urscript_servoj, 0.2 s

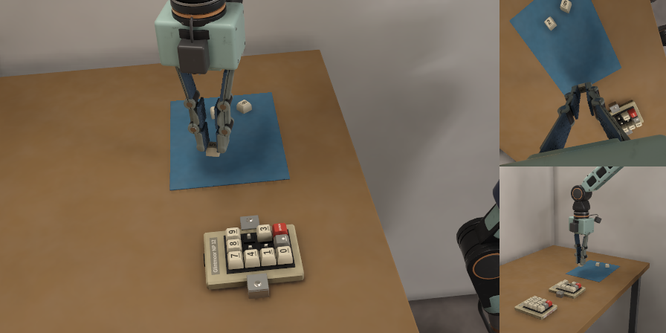R joints -2 50 0 80 0 50 107, 618 23 75, 0 0 -100, -97 25 0, 15. Torso joints 425. Base. Camera 592 695 590, -3 -76 -65, -100 7 -4
servoj([-0.0425, 0.8742, -0.0051, 1.3951, 0.0051, 0.8712, 1.8593])
rq_move(228)
set_torso([0.425])
set_base([0.000, 0.000, 0.0000])

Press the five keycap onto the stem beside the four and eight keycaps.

servoj([-0.1268, 0.8522, 0.0245, 1.4226, -0.0217, 0.8763, 1.8744])
rq_move(235)
